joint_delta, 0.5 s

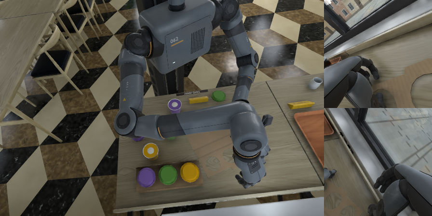R joints 59 45 -43 100 62 -97 56, 608 -121 274, -34 5 -94, 94 -1 -34, 38, tips 17 20 123, 26 74 125, 6 74 124, -15 74 121. L joints 27 24 -54 89 1 -69 71, 586 67 -1, 0 -1 -100, -99 -15 0, 17, tips 17 -23 107, 26 -70 109, 6 -44 75, -13 -40 67. Torso joints 662. Base. Camera 643 -367 881, -52 19 -83, 50 86 -11

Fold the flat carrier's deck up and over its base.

R500500500500500500500499t500500500i500500500m500500500r500501500 L500500500499500500500491t500495500i500509500m500500500r500500500 B500500500
